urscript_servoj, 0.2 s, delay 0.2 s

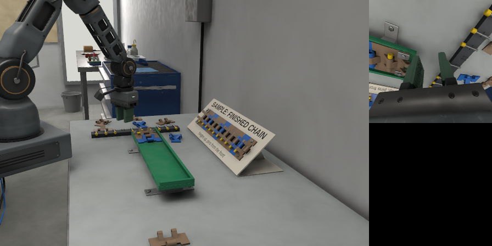R joints 2 27 121 0 33 -6, 444 -17 100, -1 0 -100, -7 100 0, 30. Torso joints 584. Base. Camera -300 -1019 459, 70 65 -29, 69 -72 2
servoj([0.0428, 0.4647, 2.1036, -0.0068, 0.5792, -0.1051])
rq_move(172)
set_torso([0.584])
set_base([0.000, 0.000, 0.0000])

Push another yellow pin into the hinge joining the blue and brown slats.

servoj([-0.0892, 0.5249, 2.0959, -0.0024, 0.5189, -0.7559])
set_base([0.000, 0.000, 0.0001])
